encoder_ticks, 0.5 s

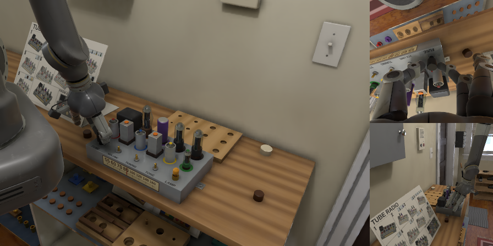R joints -62 38 -16 137 4 -6 -39, 370 260 89, 26 4 -96, 1 100 5, 28, tips 0 -27 176, 30 104 172, 0 25 178, -30 104 172. Torso joints 885. Base. Camera 53 -463 610, 57 63 -52, 77 -63 7
1344,2481,1866,3607,2092,1975,1600,28,0,-27,176,30,104,172,0,25,178,-30,104,172,885,0,0,2048

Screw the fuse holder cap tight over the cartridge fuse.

1425,2470,1917,3621,1993,1934,1531,30,0,-28,176,30,123,159,0,25,178,-30,123,158,885,0,0,2048
